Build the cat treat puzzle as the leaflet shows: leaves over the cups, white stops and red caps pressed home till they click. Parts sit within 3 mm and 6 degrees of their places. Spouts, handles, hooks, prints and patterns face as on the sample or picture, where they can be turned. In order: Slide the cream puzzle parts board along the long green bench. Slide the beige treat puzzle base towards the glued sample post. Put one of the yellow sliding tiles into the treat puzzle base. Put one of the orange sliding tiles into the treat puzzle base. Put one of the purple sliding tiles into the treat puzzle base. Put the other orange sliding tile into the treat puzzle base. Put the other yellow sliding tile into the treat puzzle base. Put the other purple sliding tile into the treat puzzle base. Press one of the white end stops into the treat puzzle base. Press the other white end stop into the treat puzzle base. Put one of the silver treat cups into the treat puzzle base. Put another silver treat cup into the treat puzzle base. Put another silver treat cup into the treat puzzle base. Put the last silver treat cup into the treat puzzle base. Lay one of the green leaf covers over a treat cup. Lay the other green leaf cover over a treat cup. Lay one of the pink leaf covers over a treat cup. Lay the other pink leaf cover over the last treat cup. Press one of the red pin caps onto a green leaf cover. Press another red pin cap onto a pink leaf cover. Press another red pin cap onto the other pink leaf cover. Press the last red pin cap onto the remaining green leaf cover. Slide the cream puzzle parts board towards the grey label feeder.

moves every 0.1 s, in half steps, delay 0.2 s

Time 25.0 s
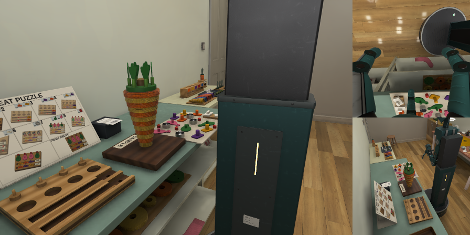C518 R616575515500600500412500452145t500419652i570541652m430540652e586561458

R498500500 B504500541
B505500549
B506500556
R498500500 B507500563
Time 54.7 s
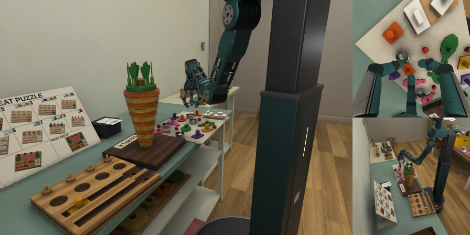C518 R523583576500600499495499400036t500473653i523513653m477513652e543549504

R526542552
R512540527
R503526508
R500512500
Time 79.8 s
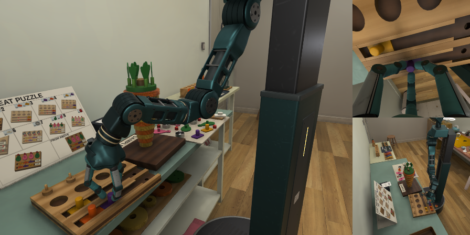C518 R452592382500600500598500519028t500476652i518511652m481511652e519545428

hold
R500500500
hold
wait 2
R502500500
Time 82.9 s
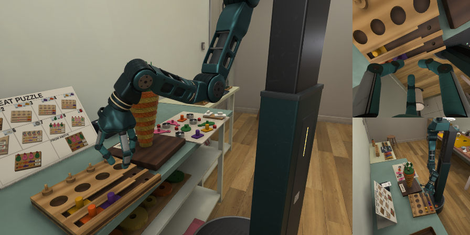C518 R462574397500600499600500493036t500473652i523513653m477513652e530537439

R564506594502546498500
R563506596502546498500
R561506598502546500500
R559506600502546500500
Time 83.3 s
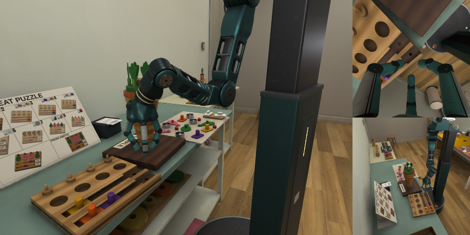C518 R476575416500600499592500460036t500473652i523513653m477513652e542542450

R555506603502546498500
R553506605500548498500
R547506605502550500500
R543506607502552500500
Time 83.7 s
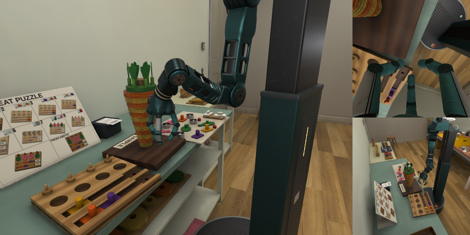C518 R488576437500600499573500432036t500473652i523513653m477513652e554544460

R537506608502554498500
R533506608502556498500
R529506610502558498500
R526506613502560500500
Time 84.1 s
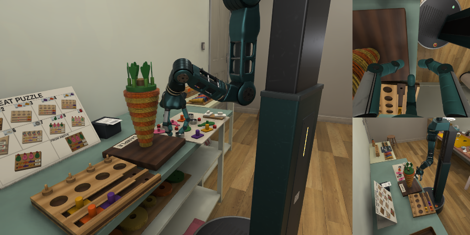C518 R497578460500600499543499410036t500473652i523513653m477513652e564544464

R520506613502558500500
R516506615502558500500
R510504618502556500500
R508506618502554500500
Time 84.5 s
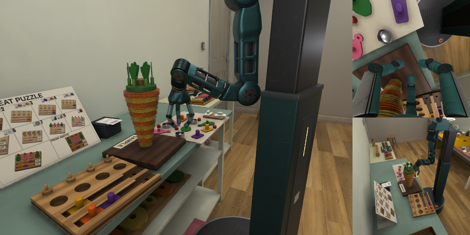C518 R502579483499600499502499400036t500473652i523513653m477513652e564544461

R506506618502550498500
R504504618502548498500
R500504618502546500500
R498504618502546500500
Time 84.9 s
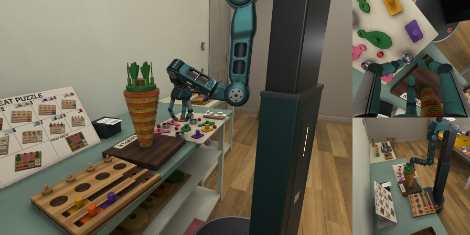C518 R504580507500600499465499406036t500473652i523513653m477513652e552544464

R498504618502546498500
R498504618502548498500
R498504618502552500500
R498504618502558500500
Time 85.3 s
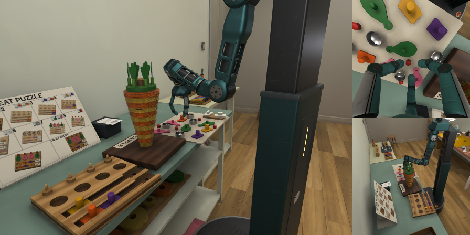C518 R505581531500600499436499424036t500473652i523513653m477513652e539541478

R500504614502564500500
R501508608502566500500
R502524588502558500500
R502540562500542500500
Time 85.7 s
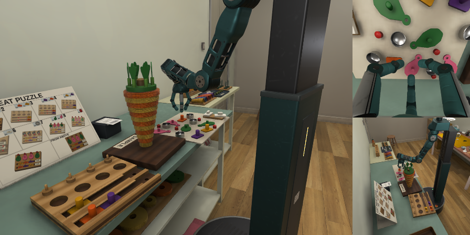C518 R504582555500600499409499458036t500473652i523513653m477513652e528530499

R502544532500524500500
R501534512502510500500
R500520500
R500508498
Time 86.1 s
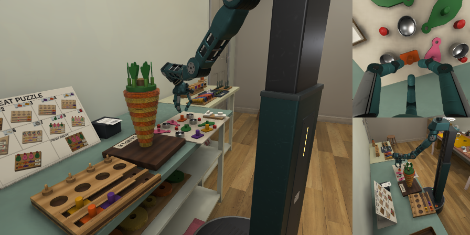C518 R505589566500600499401499483036t500473652i523513653m477513652e524522510

R500502498500500500500
R500500500
hold
hold
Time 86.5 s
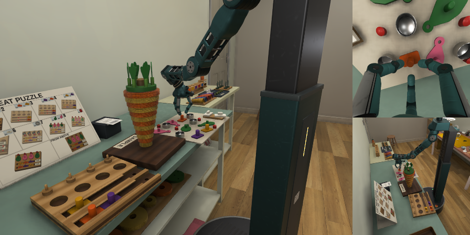C518 R505591566500600500401500483036t500473652i523513653m477513652e524522510

hold
R502512500t500504500i496497500m504498500
R504524502
R504530502t500504500i496497500m504498500
R502528502t500504500i495497500m504498500
R502520500t500504500i495497500m504498500
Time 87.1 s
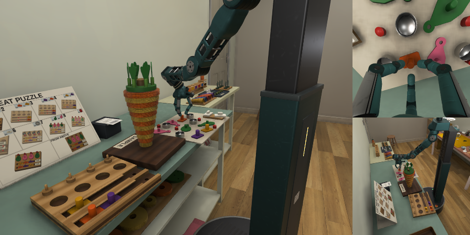C518 R505594566500600500401500483029t500477652i520511653m480512652e524521511

Rt500504500i495497500m504498500
R500502500t500504500i495497500m504498500
Rt500504500i495497500m504498500
Rt500499500i499499499m502499500
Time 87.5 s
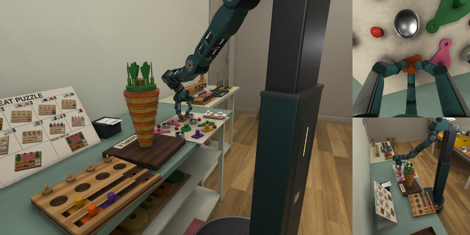C518 R506598567500600500401500483019t500481652i514508653m484509652e524520511

R500498500t500505497i491495495m508496496
R500488500t500512494i484491490m515491491
R500472498t500517491i479488485m521488486
R499448492500494500500t500516492i480488486
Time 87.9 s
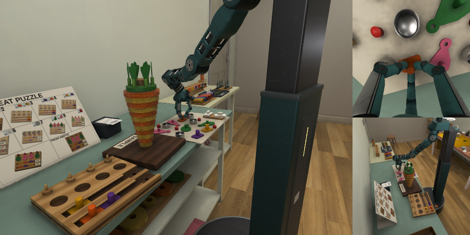C518 R506597567500600500401500483015t500483652i512507652m486508652e524521511

R499430482500486500500
R499436458500472500500i481489487
R498456434500456500500
R498480410500442498500
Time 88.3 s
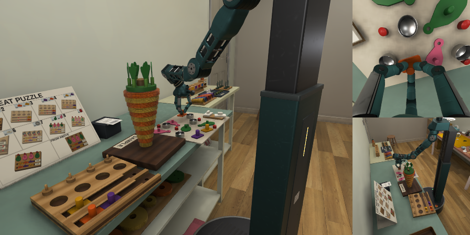C518 R505586564499600501403499477013t500483651i511507652m487508652e527527504

R499494394500436498500
R498500386498436498500
R496500386500440500500
R496500388500446500500
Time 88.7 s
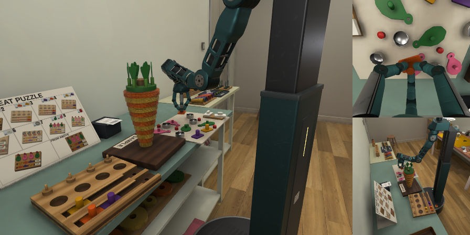C518 R505582545500600500420500440013t500483651i511507652m487508651e536539484

R494502388498448500500
R494500388498450500500
R494500388498452500500
R492500388498452500500
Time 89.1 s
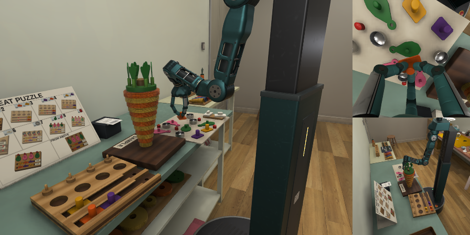C518 R504582522500600500449500414013t500483651i511507652m487508651e548544468

R490502388498450500500
R491502390498448502500
R488502389498448502500
R486500389498446500500
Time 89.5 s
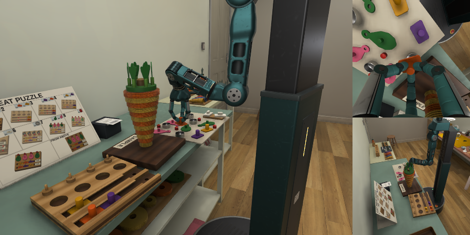C518 R503582498500600501482501402013t500483651i511507652m487508651e561544461

R484500389498444500500
R484502389498444500500i481488488m519488488
R480502389498444500500i481488488m519488488
R478502389498444500500i481488488m519488488
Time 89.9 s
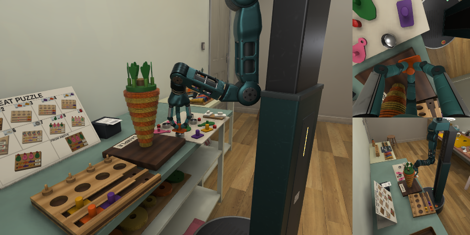C518 R500582476500600501522501402013t500483651i511507652m487508651e567544463

R474502387496444500500i481488487m519488487
R468502388496444500500i481488487m519488487
R463500390498446500500i481488487m519487487
R455500395498446500500i481488488m519488488
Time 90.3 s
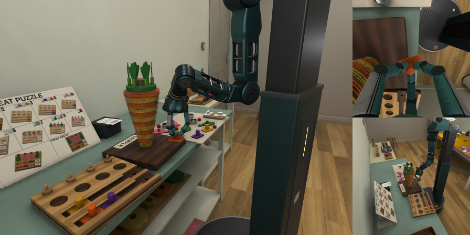C518 R496582453500600501559501419013t500483651i511507652m487508651e562544465

R445500399498444500500i481488488m519487488
R434500408498442498500t500516492i481488488m518487488
R423500421498438500500i481488488m518487488
R410500440498434500500i481488487m519487487
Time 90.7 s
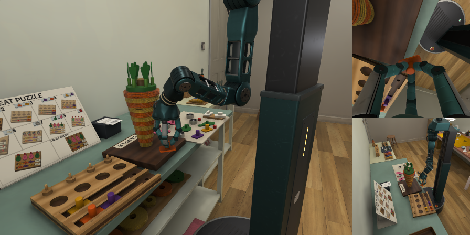C518 R486582432500600501586501448013t500483651i511507652m487508651e551544458

R403502460498434500500i481488487m519487487
R412512478498442500500i481488487m519487487
R433524490498454502500i481488487m518487487
R460530499498472502500i481488488m518487488
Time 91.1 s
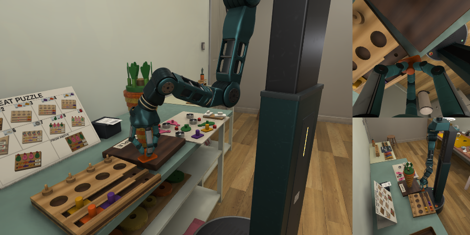C518 R468583420501600501600499493013t500484651i511507652m487508651e539542451

R482528501i482488488m518487488
R494516500498498502500i482487488m518487488
Ri482487488m518487488
Ri482487488m518487488
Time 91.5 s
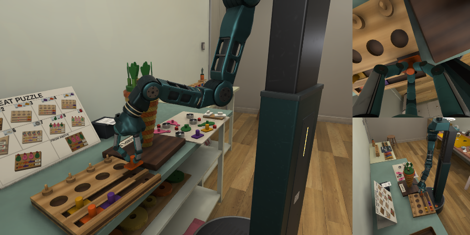C518 R461588419500600501600500510013t500484651i511507652m487508651e536541451

Ri482487488m518487488
R500502502i482487488m518487488
R504508502505500508500i482487488m518487488
R506516502509498513500i482487488m518487488
R508520499511498515500i482487488m518487488
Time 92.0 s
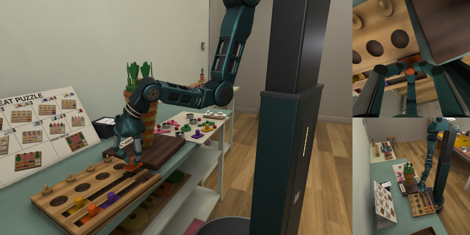C518 R461589419499600500600501510013t500484651i511507652m487508651e537541451

R506518498509500513500i482487488m518487488
R508514495507500510500i482487488m518487488
R508508495502500504500i482487488m518487488
R502506498496500494500i482487488m518487488
